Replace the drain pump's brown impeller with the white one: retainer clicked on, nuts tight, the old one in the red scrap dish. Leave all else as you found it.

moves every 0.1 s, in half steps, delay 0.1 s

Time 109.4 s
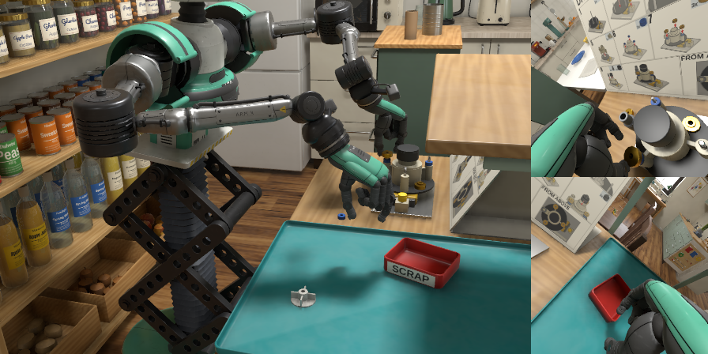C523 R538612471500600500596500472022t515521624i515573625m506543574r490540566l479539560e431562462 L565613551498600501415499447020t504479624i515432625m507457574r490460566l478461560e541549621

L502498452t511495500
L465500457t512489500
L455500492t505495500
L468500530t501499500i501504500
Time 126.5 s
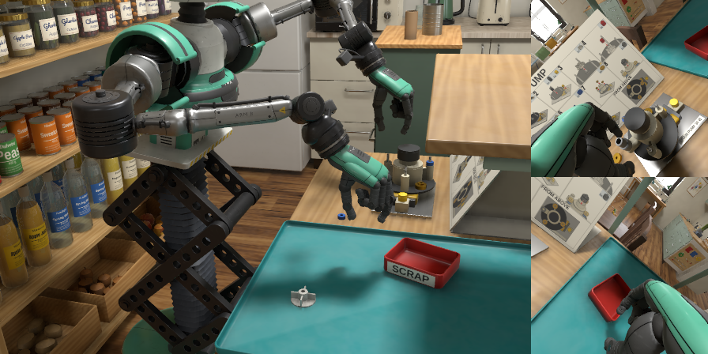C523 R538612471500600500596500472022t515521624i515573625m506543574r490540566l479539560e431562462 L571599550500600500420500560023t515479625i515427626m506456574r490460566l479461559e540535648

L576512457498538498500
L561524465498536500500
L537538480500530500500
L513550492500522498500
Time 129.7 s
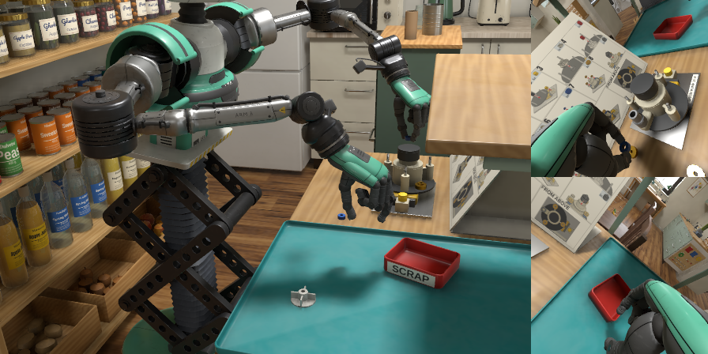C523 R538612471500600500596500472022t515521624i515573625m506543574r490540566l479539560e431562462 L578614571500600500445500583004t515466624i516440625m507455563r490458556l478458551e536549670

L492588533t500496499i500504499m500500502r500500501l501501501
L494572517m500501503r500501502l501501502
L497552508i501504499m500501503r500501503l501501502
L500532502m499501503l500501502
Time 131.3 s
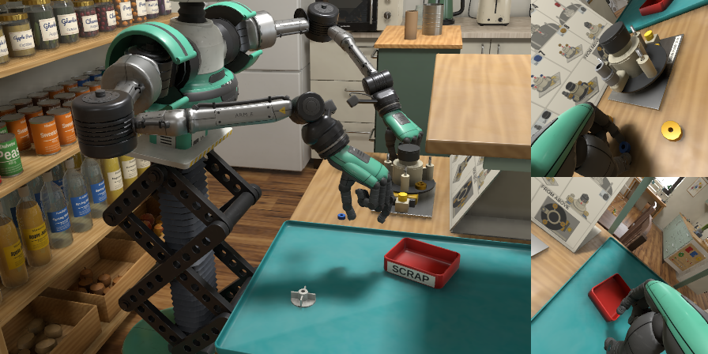C523 R538612471500600500596500472022t515521624i515573625m506543574r490540566l479539560e431562462 L577633577500600500446500584008t514470624i516437625m506457567r490458560l478460554e536554672

L498460500502510500500t500522500i499478500m500501503r500500503l500500503
L499438492500518500500t501519500i500481500m500501504l500500502
L498430484500526500500t501511500i500489500m500499505r500500502l500500502
L499428478500532500500i500497500r500500502e503478488
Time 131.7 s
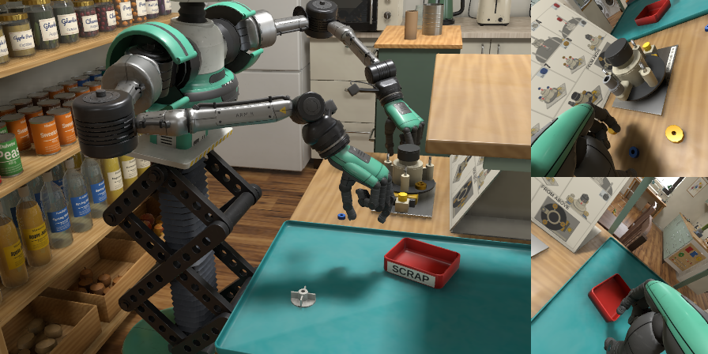C523 R538612471500600500596500472022t515521624i515573625m506543574r490540566l479539560e431562462 L576623575500600500456500590042t515492624i515413625m506457572r490458563l478460557e536551673

L498424471500536500500m500499502l501500501
L498424468500538502500r500501501
L496428465500538502500r500501501l501501501
L494440455500536500500
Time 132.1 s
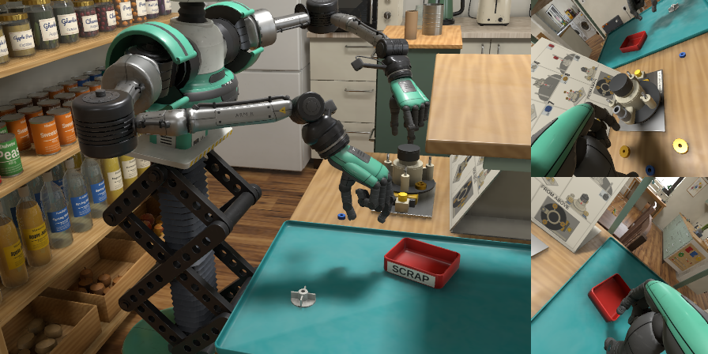C523 R538612471500600500596500472022t515521624i515573625m506543574r490540566l479539560e431562462 L576607569500600500482500598043t515493624i515413625m506456574r490459565l479460559e537548668

L493456445500536500500r500501501
L492474433500538500500l500500501e523502428
L493488425500538500500e520504420
L492496418500536500500e520510406
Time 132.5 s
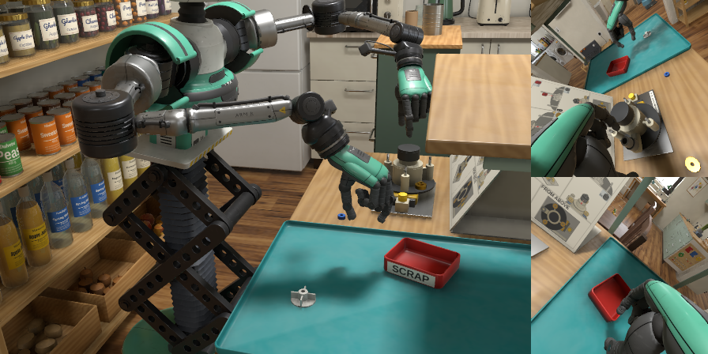C523 R538612471500600500596500472022t515521624i515573625m506543574r490540566l479539560e431562462 L574601556500600500509500600043t515493624i515413625m506456574r490460566l479461560e542549654

L490498418500536500500e512512405
L491500428500530500500
L493500443500524498500
L496502469500514498500
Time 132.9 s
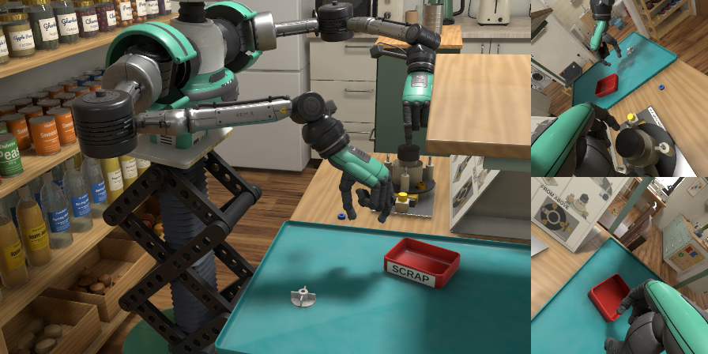C523 R538612470500600500596500472022t515521624i515573625m506543574r490540566l479539560e431562462 L573601541500600501531500595043t515493624i515413625m506456574r490460566l479461560e544551636

hold
hold
L500498502
hold
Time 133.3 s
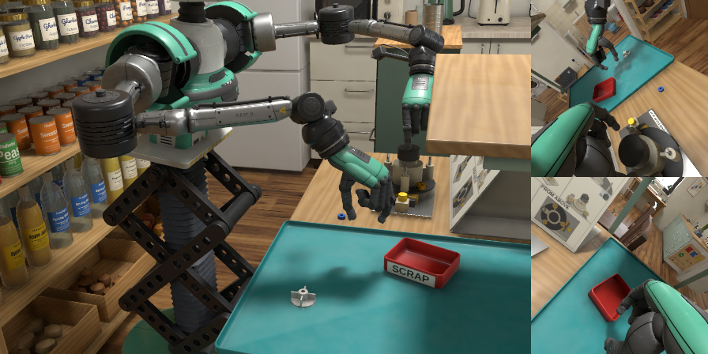C523 R538612471500600500596500472022t515521624i515573625m506543574r490540566l479539560e431562462 L573601539500600501533499594043t515493624i515413625m506456574r490460566l479461560e543552634

hold
L498520498t500494500i500507500
L496538498498502500500t500488500i500512500
L496540500t500487500i500512500
L500524502500502500500t500498500i500503500
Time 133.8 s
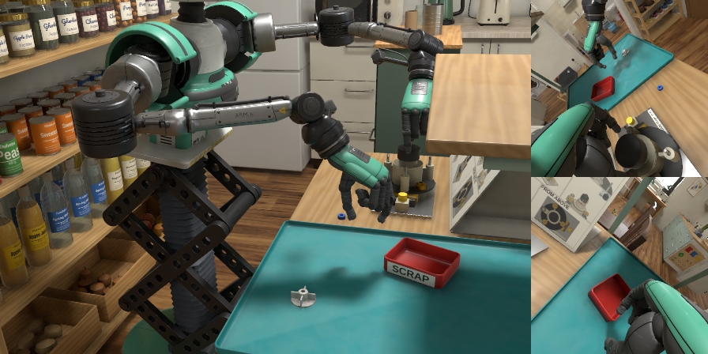C523 R538612470500600500596500472022t515521624i515573625m506543574r490540566l479539560e431562462 L572606539500600500534500594031t515485624i515422625m506456574r490460566l479461560e544555634

L500510500t500491499i501510499m500500498r500499498l500500498
Lt501480497i502521496m500500497r500500497
Lt502474494i503526493m500500497r500500497l501500497
Lt503474494m500500497r500500497
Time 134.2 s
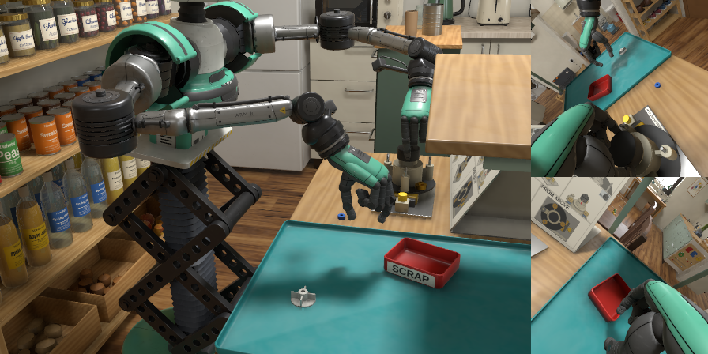C523 R538612470500600500596500472022t515521624i515573625m506543574r490540566l479539560e431562462 L572608539500600500534500594027t515483624i515425625m506456572r490460564l478461558e544555634

Lt503470493i504528492m500500497r500500497l501499497
L498498502m500500497r500500497
L498482500m500500497r500500497l500500498
L500462500m500500497r500499497l500500498
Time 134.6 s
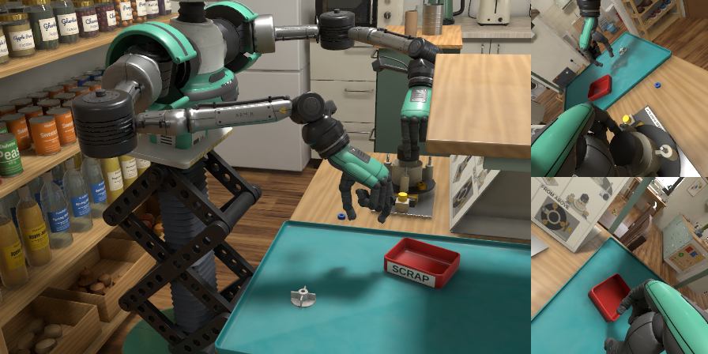C523 R538612470500600500596500472022t515521624i515573625m506543574r490540566l479539560e431562462 L572607539500600500534500594026t515483624i515426625m506456568r490460560l479460555e544555634

L500448500e498474502
L500450500m500500497r500499498l500499498e498474500
L498470500e498484500
L498488500500500502500
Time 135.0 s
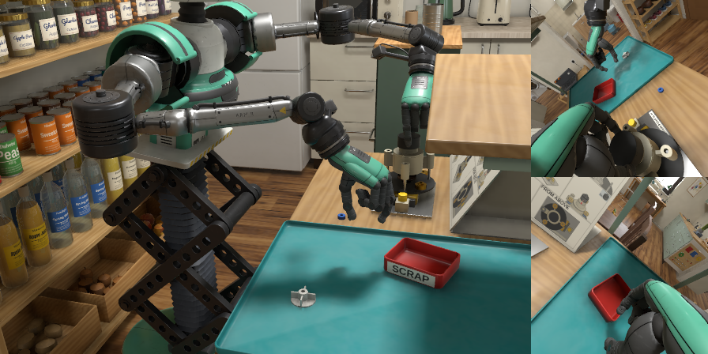C523 R538612471500600500596500472022t515521624i515573625m506543574r490540566l479539560e431562462 L572598539500600500534500594026t515483624i516426625m506456564r491459557l479459552e543551634

Lm500499499r499499499l500499499
L500498500
hold
R501492506 L500486500
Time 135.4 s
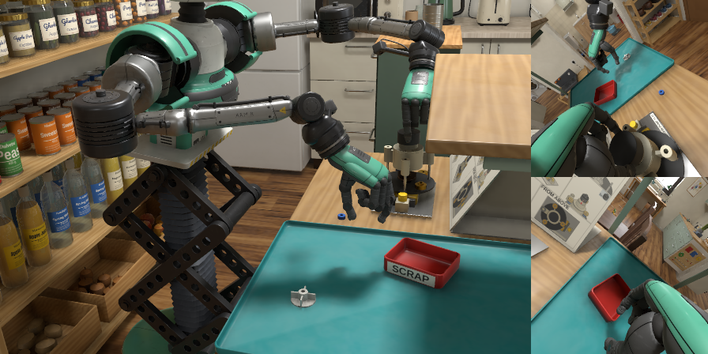C523 R538612471500600500596500472022t515521624i515573625m506543574r490540566l479539560e431562462 L572598539500600500534500594027t515483624i516426625m506455563r490458556l478458551e543551634

R508480519 L500466500
R519478543500502500500 L503454510500498500500
R533486571 L510458532500494500500
R545494592500502500500 L521472561500490500500
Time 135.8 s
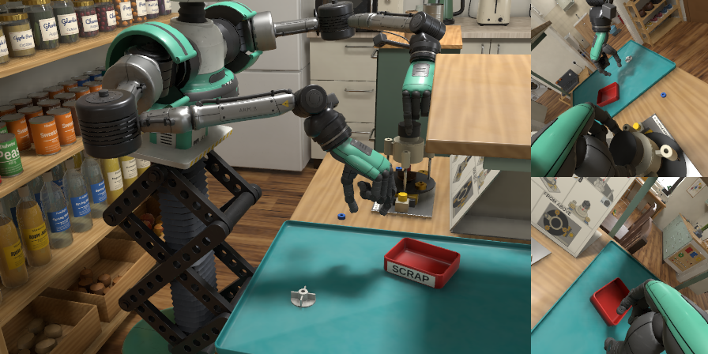C523 R541609476500600500596500471022t515521624i515573625m506543574r490540566l479539560e436563462 L572591540500600500533500594027t515482624i516426625m506455563r490458556l478458551e543548636

R552496603500502500500e582508508 L531486591500486500500e496490580
R551496605 L539496608500484500500e490492594
R549494605500502500500 L538498614500482500500e486500593
R550494603500504500500 L535504607500482500500e483508585
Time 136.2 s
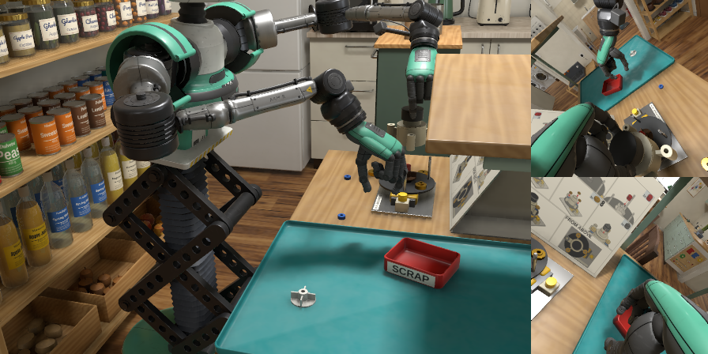C523 R551609497499600500596501471022t515521624i515573625m506543574r490540566l479539560e454565465 L579589559500600500523500597027t515482624i516426625m506455563r490458556l478458551e542547654

R548496603 L532518597500482502500e481510574
R548498603500502500500 L524536569502484502500
R550498603 L512552536502488500500
R550498603500502498500 L503548508502492500500
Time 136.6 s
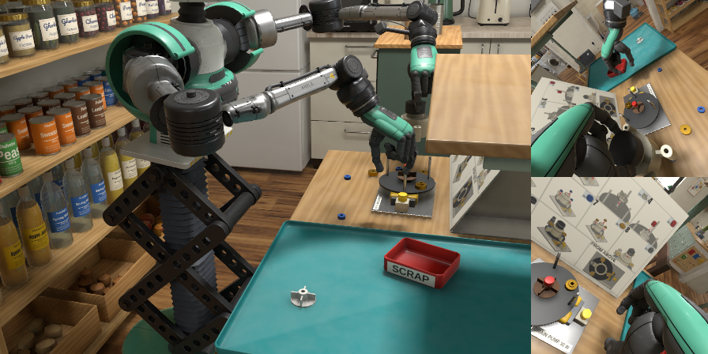C523 R561608519499600500595501468022t515521624i515573625m506543574r490540566l479539560e473566474 L585594576500600500511500599027t515482624i516426625m506455563r490458556l478458551e539550666

R550498601 L500526500
R541504588500502500500e569500561
R528514566e547500546
R515516538500502498500 Lt504470492r500499499
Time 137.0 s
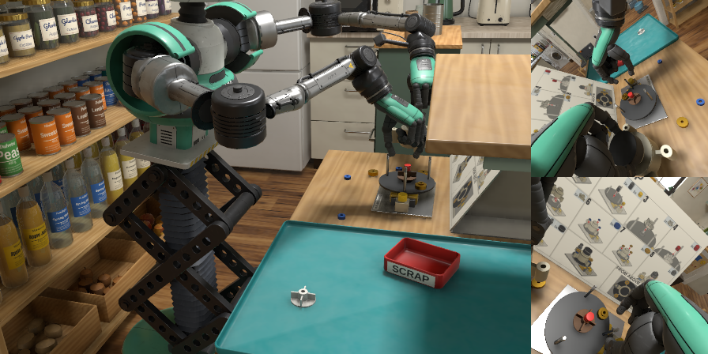C523 R570608538499600500594501467022t515521624i515573625m506543574r490540566l479539560e487567486 L585599577500600500508500600027t515482624i516426625m506455563r490458556l478458551e539551666

R506508515
R502502502
hold
hold
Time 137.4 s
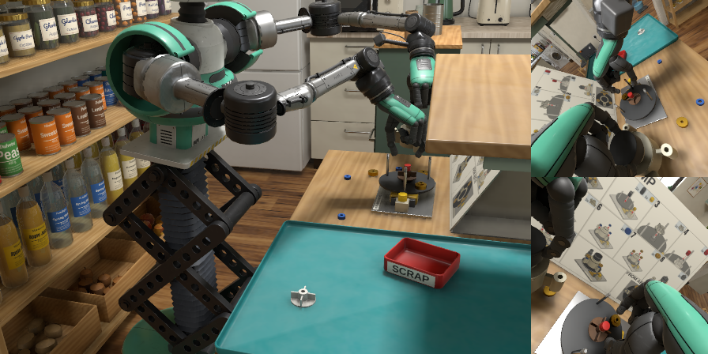C523 R572610542500600500594500466022t515521624i515573625m506543574r490540566l479539560e488568488 L585599577500600500508500600027t516482624i516426625m506455563r490457556l478458551e539551666

R504520500500504500500t500502500i500498500
R510538499498510500500t500505500i500496500
R508542499i500496500
R504530500t500504500i500496500
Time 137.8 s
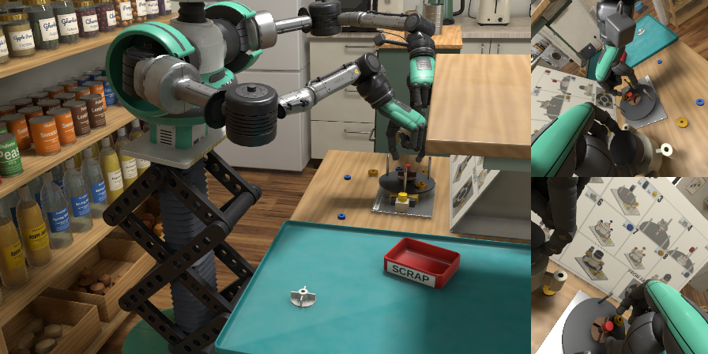C523 R573615541500600500593500463018t515524624i515571625m506543574r490540566l479539560e489570490 L585599577500600500508500600027t517482624i516426625m506455563r490457556l478458551e539551666

R500518500t500504500i500496500 Lt502471492
Rt500504500i500496500
Rt500504500i500495500
Rt500504500i500495500
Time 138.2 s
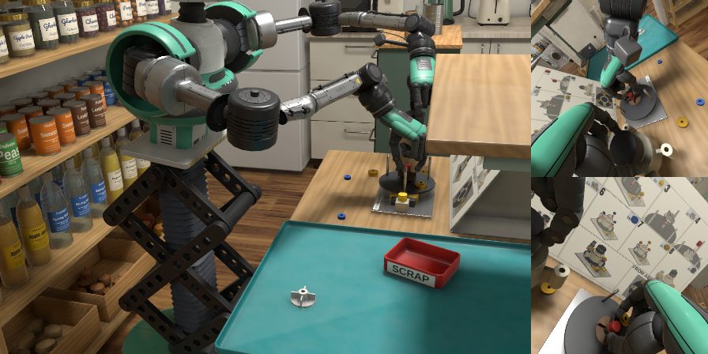C523 R573619542500600500593500462011t515529624i516566625m506543574r490540566l479539560e489571490 L585599577500600500508500600027t517482624i516425625m506455563r490457556l478458551e539551666

Rt500504500i500495500
Rt500499500i500495500
Ri500495500 Lt501472493i503527493
Rt500505499i500496499
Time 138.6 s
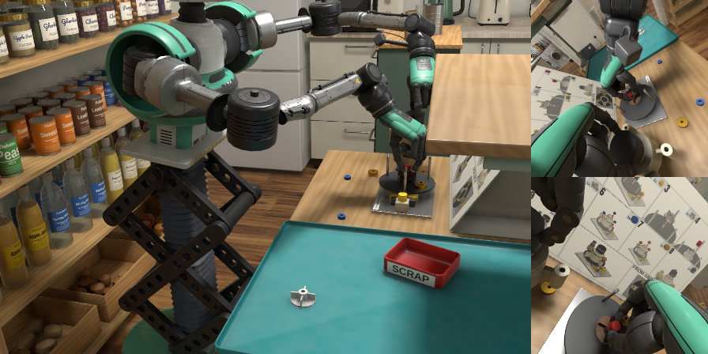C523 R573619542500600500593500463006t515530625i516560626m506543574r490540566l479539560e489571490 L585599577500600500508500600027t517482624i516425625m506455563r490457556l478458551e539551666

R500496500t502520494i503484494m500500498r500500498l500501498
Rt504533486i506472485m500500497r500500497l500500497 Lt502474493i503526493
R500492500t506540479i508465478m500500497r500500497l501500497 Lt502475494
R500490502t506539480m500500497r500500497l501500497 Li502525494
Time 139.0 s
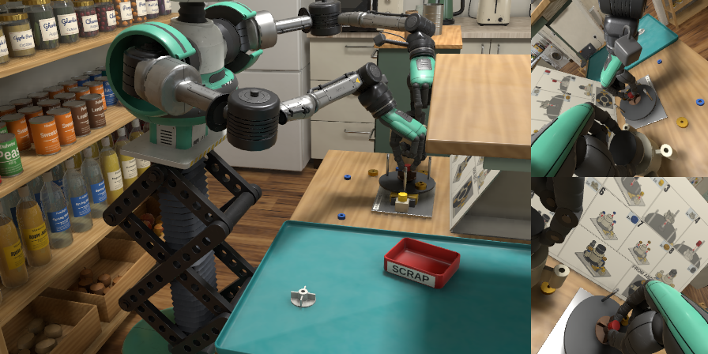C523 R573619541500600499593500462001t514534624i516556624m506544572r490540564l479539557e489571490 L585599577500600500508500600027t516482624i516425625m506455563r490457556l478458551e539551666

R500484502m500500497r500500497 Li502525493
R497490510t508524487i505475485m500500497r500500497l500500498
R500484502t509517491i502489494m500500497r500500497l500500498
R500480500t505484508i496521510m500500505r500500506l500500505 Lt502477494i504524494
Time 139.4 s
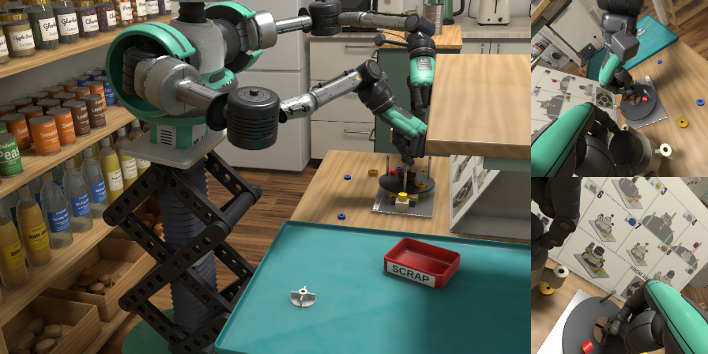C523 R573616542500600500593500463000t510553616i520537616m506544568r490540560l479539554e489570490 L585599577500600500508500600027t516482624i514425625m506455563r490457556l478458551e539551666

Rt506491506i497514507r500500506l500500505 Lt501477495
R500494500t507504499i500499500m500500502r500501502l500500502 Li503523495
Rt507490504i498510504m500500502r500501501l500500501 Lt501474494i503526493
Rt508500501i500500501m500500499r500501499l500500499 Lt502473493i503527492
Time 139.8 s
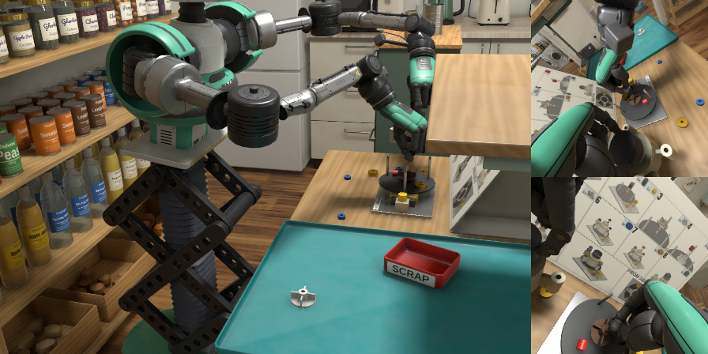C523 R573614542500600500593500462000t508551619i519542619m506544572r490540564l479539558e489570490 L585599577500600500508500600027t515482624i515425625m506455563r490457556l478458551e539551666

Rt505486506i498515507m500500502r500500502l500500502 Li504527493
R500496500500502500500t506481505i498520506
R498486500500508500500t506476504i498524505
R498480500500516500500t505475503i498526504 Lt502472493i502528492
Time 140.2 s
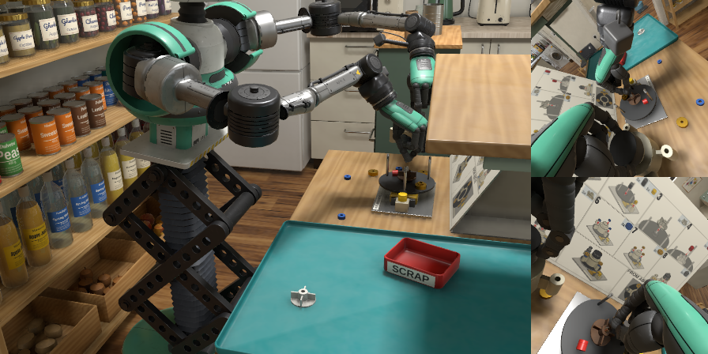C523 R573613542500600500592500460002t513535623i517559625m506544574r490540566l478539560e490569490 L585599577500600500508500600027t515482624i517425626m506455563r490457556l478458551e539551666

R500480500500524500500t501482501i499518501 Lt502471492
R500486500500526500500
R500492502500516500500t501495500 Lt502473493i504527493
Lt502475494i504525494
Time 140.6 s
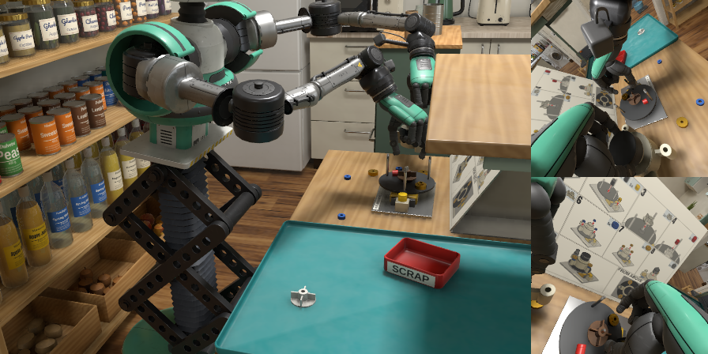C523 R573610542500600500585500447028t514518624i516577626m506544574r490540566l479539560e492568493 L585599577500600500508500600027t515482624i514425625m506455563r490457556l478458551e539551666

Lt502476494i504524494
Rt501500500i499499499
Lt501477495i503523495
Lt501476495i503524494
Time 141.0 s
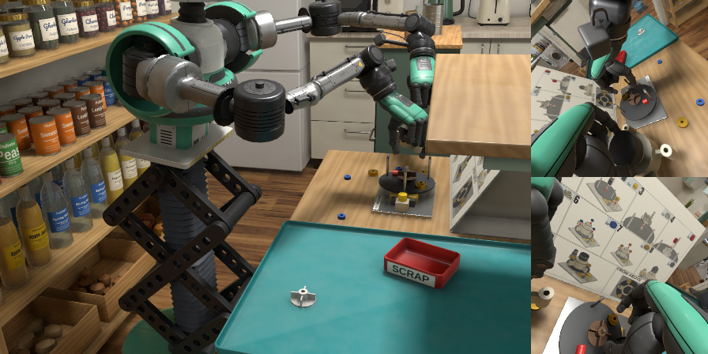C523 R573610542500600500585500447028t515517624i515576625m506544574r490540566l479539560e492568493 L585599577500600500508500600027t515482624i515425625m506455563r490457556l478458551e539551666

hold
hold
hold
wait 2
R498522500502510500500 Lt502477494
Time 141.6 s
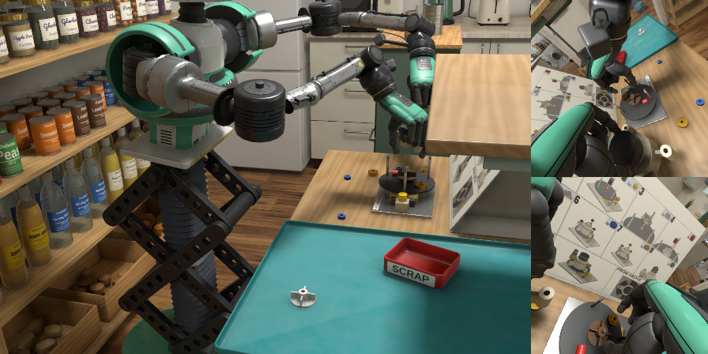C523 R573610542500600500585500447028t515517624i515576625m506544574r490540566l478539560e492568493 L585599577500600500508500600027t515482624i515425625m506455563r490457556l478458551e539551666

R498546500502518500500 Li503523494
R498558500500516500500 Li503524494
R500550500 Lt502473493i503527492
R500530500 Lt503472493i504529492
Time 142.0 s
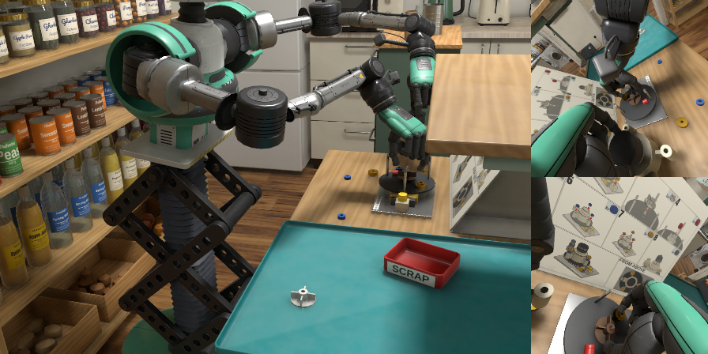C523 R573620542500600500579500439028t515517624i515576625m506544574r490540566l479539560e492573495 L585599577500600500508500600027t515482624i514425625m506455563r490457556l478458551e539551666

R498510500
R498500500 Li504528492
hold
hold
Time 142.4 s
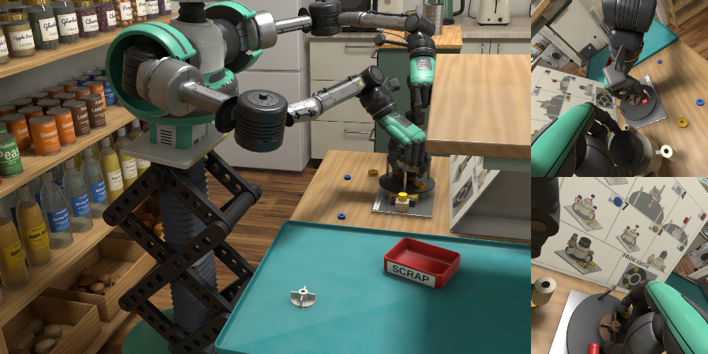C523 R573622541500600500579500439028t515517624i515576625m506544574r490540566l479539560e492574495 L585599577500600500508500600027t515482624i515426625m506455563r490457556l478458551e539551666

Rt500505500i500495500 Lt502473493i503526493
Rt500511500i500489500
Rt500511500i500489500 Lt502474494i504525494
Rt500510500i500489500 Lt501475494i504524494
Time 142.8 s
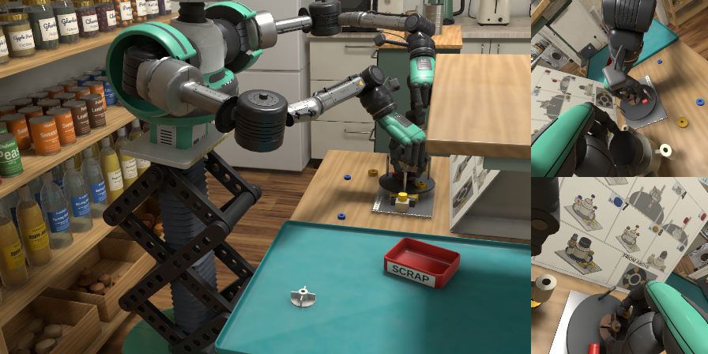C523 R573621541500600500579500439014t515526624i515567625m506544574r490540566l478539560e492574495 L585599577500600500508500600027t515482624i514425625m506455563r490457556l478458551e539551666

Rt500509500i501490500 Lt501476494
Rt500508500i500495500 Li503524494
Rt500499500i500499500 Lt502475494
Rt501502498i501496498m500500499r500500499l500500499
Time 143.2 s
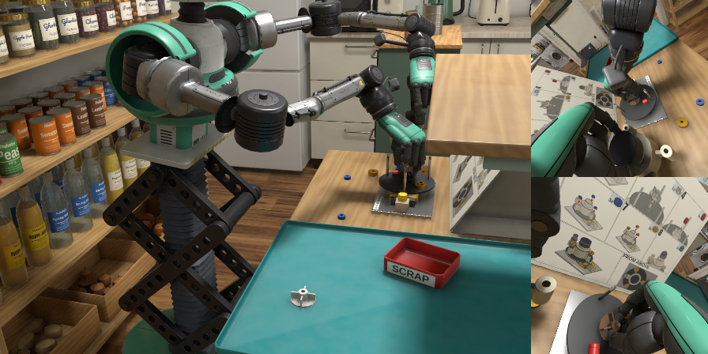C523 R573621542500600500579500439005t515532625i515560626m506544574r490540566l479539560e492574495 L585599577500600500508500600027t515482624i515425625m506455563r490457556l478458551e539551666

Rt501507497i502491496m500500497r500500497l501500497 Lt502474494i503525493
Rt501510497i502490497
R498490500i501492498m500500497r500500497l501501497e502488498
R498472500m500500497r500500497l501500497
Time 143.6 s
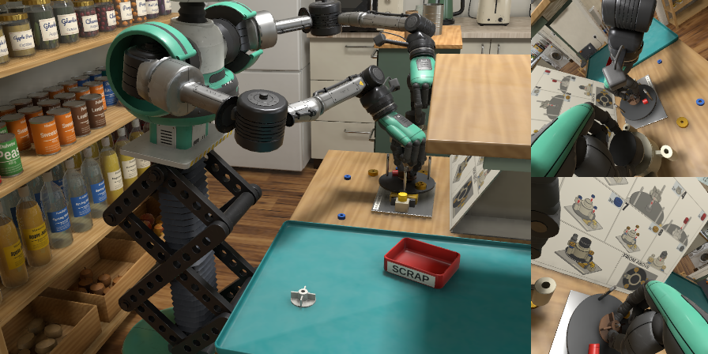C523 R573621541500600500579500439004t515532624i516558625m506544571r490540563l479539557e492573495 L585599577500600500508500600027t515482624i516425625m506455563r490457556l478458551e539551666

R500456500t501510498i501491497m500500497l500500498 Lt503473493i503527492
R500450500500498500500i501490497m500500497r500500497l500500498
R498450484500496500500 Lt503472493
R492454453500492500500t501510497m500500497r499500497l500501498 Li502528492
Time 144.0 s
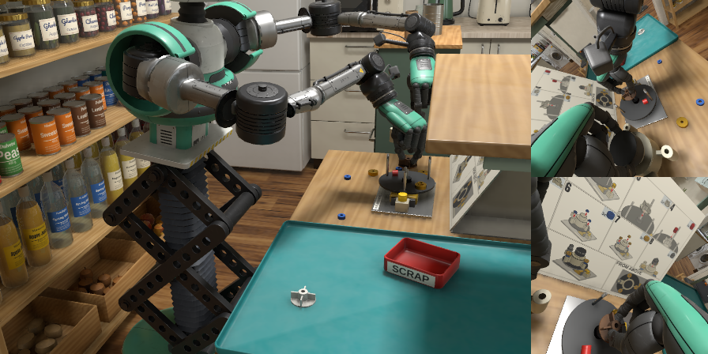C523 R573612540500600500580500440004t515532624i516558625m506544568r491540559l479540554e492569494 L585599577500600500508500600027t515482624i516425625m506455563r490457556l478458551e539551666

R486468422500492500500
R484484399500492500500m500500497r500501498l500501498e445490437
R483500391502492500500e438494436 Li504526493
R482510389502490500500m500501498r500501499l500501499e433498441 Lt502474493i504525493
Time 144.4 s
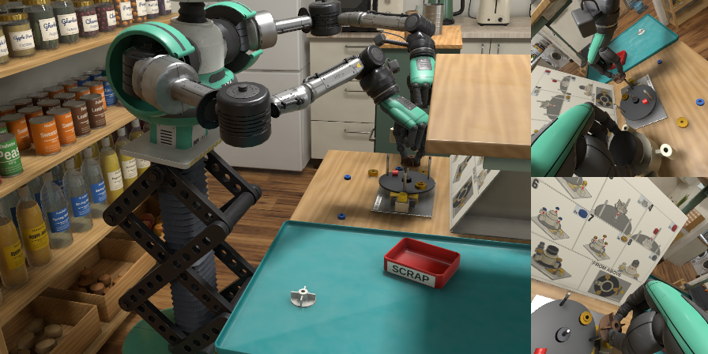C523 R570608522500600500584500445004t515532624i516558625m506544564r490541557l478541552e482567481 L585599577500600500508500600027t516482624i515426625m506455563r490457556l478458551e539551666

R481516391500490500500e434504449
R483520391500490500500e435502456
R483526391500490500500m500500499r500502499
R483524391500490500500 Lt502473493i503526493
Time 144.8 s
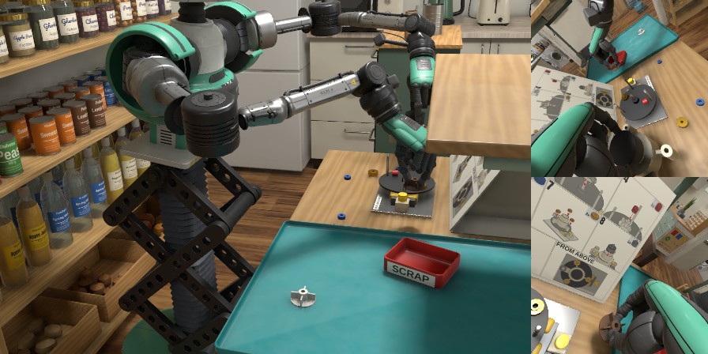C523 R567612499500600501588501452004t515532624i516558625m507545563r490542556l478542551e469568472 L585599577500600500508500600027t516482624i516425625m506455563r490457556l478458551e539551666

R481522393500490500500
R481522393500490500500
R483522395500490498500
R483524397500492500500e463496487
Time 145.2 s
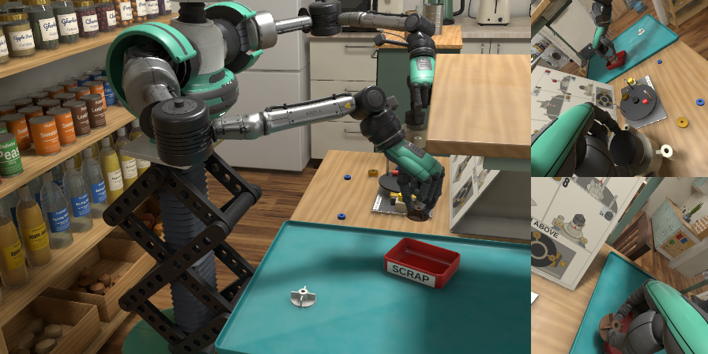C523 R564617477500600501591501458004t515532624i516558625m507545563r490543556l478542551e458569467 L585599577500600500508500600027t516482624i516425625m506455563r490457556l478458551e539551666

R485520411498492500500e473494491
R488512434
R493508461500496500500
R498502484
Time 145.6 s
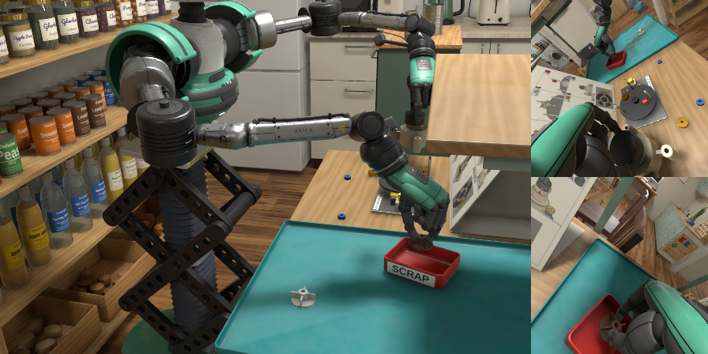C523 R562620462499600500593501462004t515532624i516558625m507545563r490543556l478542551e454568466 L585599577500600500508500600027t516482624i516425625m506455563r490457556l478458551e539551666

R499500496500500498500
hold
hold
R500526502
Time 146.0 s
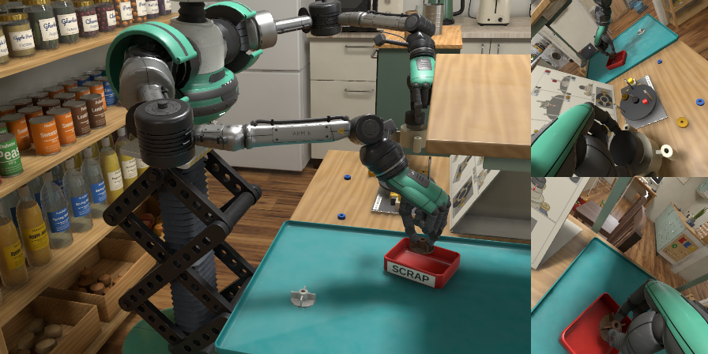C523 R562620462500600500593500462004t515532624i516558625m507545563r490543556l478542551e454568466 L585599577500600500508500600027t516482624i516425625m506455563r490457556l478458551e539551666

R500550500
R500554500
R500538500
R500520502
